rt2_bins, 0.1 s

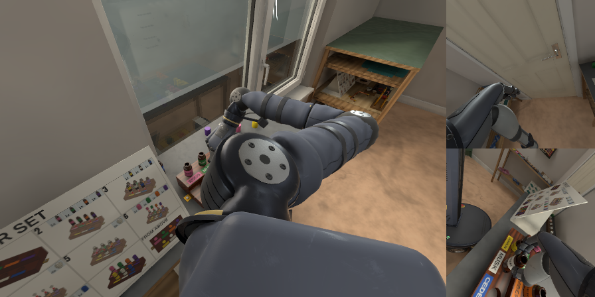R 170 -509 103, 0 0 -100, 51 86 0, 22, tips 15 27 124, 24 64 125, 6 65 125, -10 42 56, -22 42 51. L 440 320 475, 0 0 -100, -100 0 0, 96, tips 15 12 123, 21 -106 124, 4 -106 125, -13 -107 122, -28 -104 102. Base. Head -77 46. Camera 68 -78 624, 16 -68 -72, -97 -22 0

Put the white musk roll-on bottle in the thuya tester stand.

0 128 128 127 127 128 128 236 128 128 128 128 128 128 128 128 128 128 128 128 128 128 128 128 128 128 128 128 128 0 128 128 128 128 128 128 128 128 128 128 128 128 128 128 128 128 128 128 128 128
